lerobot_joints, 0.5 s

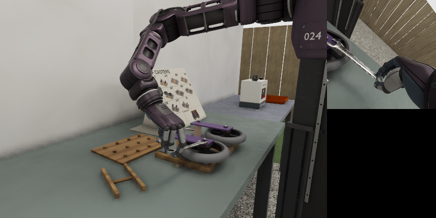R joints 77 60 -113 94 128 -49 -95, 393 -212 97, -1 3 -100, -21 98 3, 12, tips 13 26 104, 20 50 105, 6 52 105, -8 36 47, -18 36 43. Torso joints 777. Base. Camera 738 164 307, -63 -75 -21, -76 64 1
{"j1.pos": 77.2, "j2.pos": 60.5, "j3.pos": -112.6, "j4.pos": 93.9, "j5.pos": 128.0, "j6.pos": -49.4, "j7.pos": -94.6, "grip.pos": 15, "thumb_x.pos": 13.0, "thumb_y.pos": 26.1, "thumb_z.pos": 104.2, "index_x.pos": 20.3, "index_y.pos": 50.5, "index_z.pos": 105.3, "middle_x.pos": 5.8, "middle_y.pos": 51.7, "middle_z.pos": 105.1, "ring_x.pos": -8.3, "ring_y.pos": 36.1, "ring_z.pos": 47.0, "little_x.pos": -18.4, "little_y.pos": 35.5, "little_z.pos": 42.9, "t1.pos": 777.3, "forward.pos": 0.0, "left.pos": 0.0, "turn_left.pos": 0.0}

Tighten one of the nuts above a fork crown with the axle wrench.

{"j1.pos": 78.5, "j2.pos": 52.6, "j3.pos": -114.3, "j4.pos": 96.0, "j5.pos": 125.1, "j6.pos": -53.5, "j7.pos": -98.1, "grip.pos": 1, "thumb_x.pos": 15.7, "thumb_y.pos": 44.1, "thumb_z.pos": 98.1, "index_x.pos": 18.4, "index_y.pos": 40.6, "index_z.pos": 101.4, "middle_x.pos": 5.2, "middle_y.pos": 43.5, "middle_z.pos": 101.9, "ring_x.pos": -8.5, "ring_y.pos": 35.4, "ring_z.pos": 46.6, "little_x.pos": -18.1, "little_y.pos": 35.6, "little_z.pos": 42.9, "t1.pos": 778.1, "forward.pos": -0.2, "left.pos": 0.0, "turn_left.pos": 0.0}
